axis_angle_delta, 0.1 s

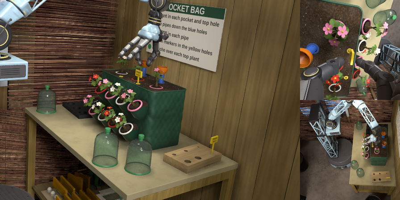R 622 -388 398, -12 6 -99, -99 3 12, 27, tips 0 -26 176, 30 123 158, 0 24 178, -30 123 159. Camera -540 -1615 682, 68 68 -27, 72 -68 11

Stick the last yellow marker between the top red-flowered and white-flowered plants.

position: 1.9 -3.7 2.0; rotation: 0.00 -0.34 0.94 10.3; gripper: 2.8; thumb: 0.0 -0.1 0.0; index: 0.0 0.2 -0.1; middle: 0.0 0.0 0.0; ring: 0.0 0.1 -0.1
